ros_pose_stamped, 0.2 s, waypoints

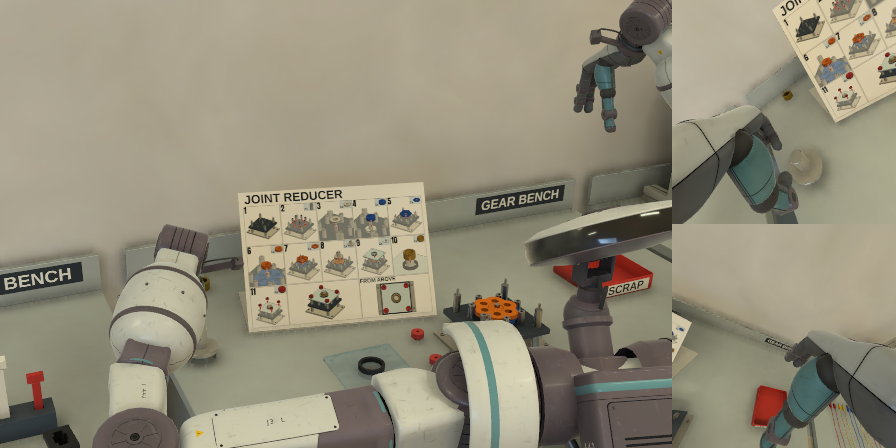R 719 -220 459, 0 0 -100, 100 0 0, 119, tips 21 -13 152, 30 130 154, 6 130 155. L 590 629 84, 3 0 -100, -99 -16 -3, 25, tips 24 -27 133, 25 -90 135, 9 -54 93. Base. Camera -960 575 959, 91 -14 -39, -14 -99 2
right_pose: {position: {x: 0.7191, y: -0.2204, z: 0.4593}, orientation: {x: 0.707, y: 0.707, z: 0.001, w: 0.002}}
right_gripper: {position: 0.1190}
right_thumb: {thumb_x: 0.0213, thumb_y: -0.0135, thumb_z: 0.1519}
right_index: {index_x: 0.0300, index_y: 0.1296, index_z: 0.1536}
right_middle: {middle_x: 0.0057, middle_y: 0.1302, middle_z: 0.1545}
left_pose: {position: {x: 0.5901, y: 0.6288, z: 0.0837}, orientation: {x: -0.761, y: 0.649, z: -0.009, w: 0.010}}
left_gripper: {position: 0.0246}
left_thumb: {thumb_x: 0.0237, thumb_y: -0.0268, thumb_z: 0.1332}
left_index: {index_x: 0.0249, index_y: -0.0896, index_z: 0.1349}
left_middle: {middle_x: 0.0085, middle_y: -0.0540, middle_z: 0.0927}
base: {forward: 0.0000, left: 0.0000, turn_left: 0.000}

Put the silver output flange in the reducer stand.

right_pose: {position: {x: 0.7197, y: -0.2210, z: 0.4588}, orientation: {x: 0.707, y: 0.707, z: 0.001, w: 0.002}}
left_pose: {position: {x: 0.5995, y: 0.6146, z: 0.0644}, orientation: {x: -0.761, y: 0.649, z: -0.008, w: 0.010}}
left_gripper: {position: 0.0238}
left_thumb: {thumb_x: 0.0238, thumb_y: -0.0279, thumb_z: 0.1332}
left_index: {index_x: 0.0249, index_y: -0.0887, index_z: 0.1350}
left_middle: {middle_x: 0.0085, middle_y: -0.0538, middle_z: 0.0927}
base: {forward: 0.0000, left: -0.0001, turn_left: 0.000}
